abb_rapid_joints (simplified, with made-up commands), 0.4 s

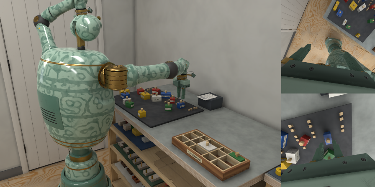R joints 95 20 -99 44 125 -99 70, 640 -241 93, 0 -1 -100, -29 -96 1, 29. L joints 168 51 -106 110 -93 141 -172, 287 240 485, 10 0 -100, 0 -100 0, 110. Torso joints 337. Base. Camera -712 -1022 680, 72 60 -34, 64 -77 -1
T_ROB_R: MoveAbsJ [94.8,20.4,-99.0,43.8,125.2,-98.6,70.4], v10, fine, tool0;
T_ROB_R: g_MoveTo 28.7;
T_ROB_L: MoveAbsJ [168.2,50.8,-105.8,109.9,-93.5,141.3,-172.0], v10, fine, tool0;
T_ROB_L: g_MoveTo 110.0;
Set_torso [336.6];
Set_base [0.0,0.0,0.0];

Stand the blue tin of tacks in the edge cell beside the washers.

T_ROB_R: MoveAbsJ [94.5,20.3,-98.9,43.3,124.9,-98.4,70.0], v10, fine, tool0;
Set_base [0.0,-0.2,0.0];
